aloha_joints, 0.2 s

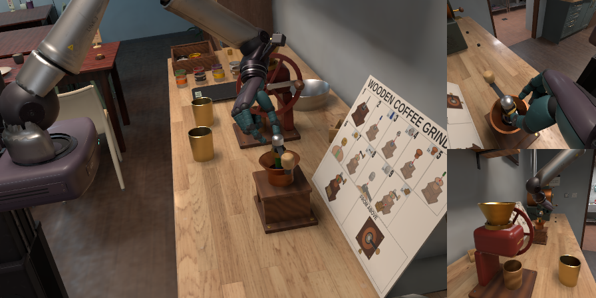R joints -18 47 -5 83 143 -83 8, 551 -36 1108, 33 -48 -81, -82 -57 0, 17, tips 15 24 124, 15 68 125, 7 44 74, -10 40 66, -22 39 59. Torso joints 834. Base. Camera 388 -913 1555, 6 88 -47, 98 -13 -12
[-0.321, 0.812, -0.087, 1.451, 2.490, -1.448, 0.135, 0.18, 0.015, 0.024, 0.124, 0.015, 0.068, 0.125, 0.007, 0.044, 0.074, -0.010, 0.040, 0.066, -0.022, 0.039, 0.059, 0.834, 0.000, 0.000, 0.000]

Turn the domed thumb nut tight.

[-0.302, 0.777, -0.098, 1.521, 2.454, -1.387, 0.117, 0.18, 0.015, 0.024, 0.124, 0.015, 0.069, 0.126, 0.006, 0.044, 0.073, -0.010, 0.040, 0.066, -0.021, 0.039, 0.059, 0.834, 0.000, 0.000, 0.000]
